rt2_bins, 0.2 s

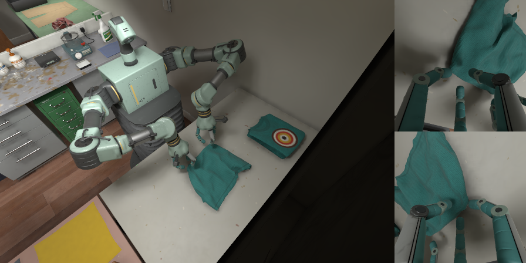R 496 -88 67, 30 11 -95, -90 -30 -32, 38, tips 0 -27 147, 24 13 146, -23 13 147. L 479 73 68, 28 -12 -95, 90 -31 31, 38, tips 0 27 147, 23 -13 146, -23 -13 147. Base. Camera 903 -347 901, -48 39 -78, 69 72 -6

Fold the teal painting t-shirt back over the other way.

0 132 125 136 123 130 149 181 128 127 128 128 128 128 127 128 128 133 130 135 131 130 106 181 128 130 128 128 128 128 128 128 128 128 128 128
